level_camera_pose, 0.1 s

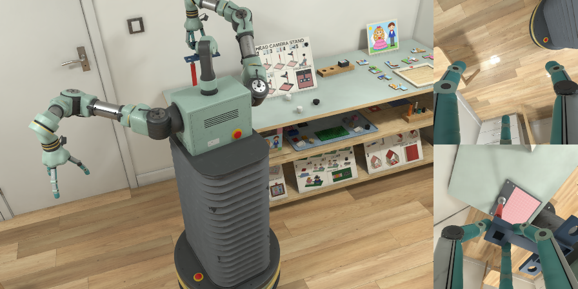R -165 818 1962, 0 100 -1, 30 -1 -95, 33, tips 0 -36 146, 16 10 146, -16 11 146. L -634 965 1149, 0 100 0, 89 0 46, 142, tips 0 82 147, 71 -41 147, -71 -41 147. Base. Camera 1216, -4 59 80, 100 7 0
R459705740500600499530499405033t500500500i500500500m500500500 L341741537500600500589500546142t500500500i500500500m500500500 B500500500

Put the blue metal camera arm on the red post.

R459704740500600499530499405018t500524492i473485481m529483479 L342741537500600500589500546142 B504524499
